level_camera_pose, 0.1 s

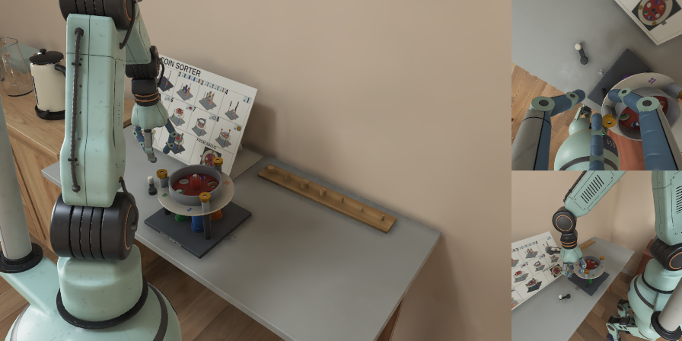R -259 669 987, 1 100 -1, 86 -1 -51, 40, tips 0 -28 147, 25 14 147, -24 14 147. Base. Camera 847, 1 59 80, 100 -1 0
R435667497501600499586499449040t500500500i500500500m500500500 B500500500

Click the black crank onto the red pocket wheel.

R429675503500600500590500455041
